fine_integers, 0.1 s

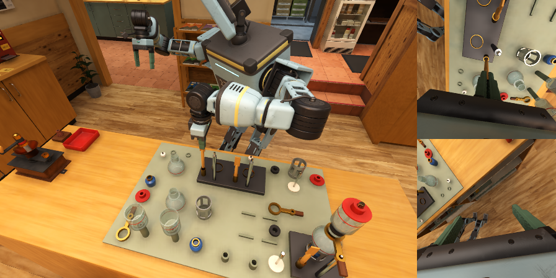R 422 -331 330, 22 21 -95, 30 -94 -14, 110. L 445 228 213, 0 0 -100, 76 65 1, 3. Base. Camera 738 690 750, -42 -60 -68, -82 58 -1
42163,-33080,33003,-29043,-4202,-3779,11000,44547,22770,21281,13177,28485,80,305,0,0,0

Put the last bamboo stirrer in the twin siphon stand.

42162,-33076,32996,-29046,-4202,-3778,11000,44467,22896,20882,13292,28406,-53,5,-5,5,0
